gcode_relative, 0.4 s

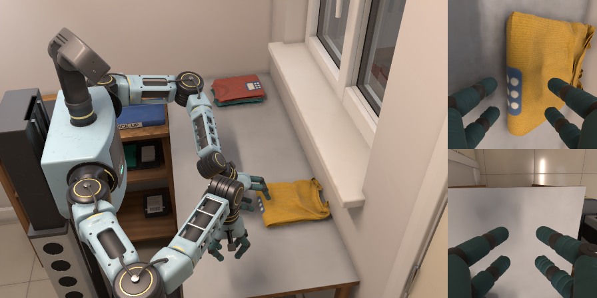R 387 -259 142, 0 0 -100, -100 0 0, 28, tips 18 -22 131, 19 22 131, -19 22 131, -19 -22 131. L 518 -6 52, 64 0 -77, 77 0 64, 52, tips 18 34 131, 19 -34 131, -19 -34 131, -19 34 131. Base. Camera 303 -994 1119, 9 76 -65, 99 -14 -3

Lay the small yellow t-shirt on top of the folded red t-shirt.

T1 G91 G1 X0.0 Y0.0 Z0.0 A0.0 B0.0 C0.0 S27.7
T2 G91 G1 X6.6 Y0.6 Z-7.9 A0.0 B0.0 C0.0 S52.0
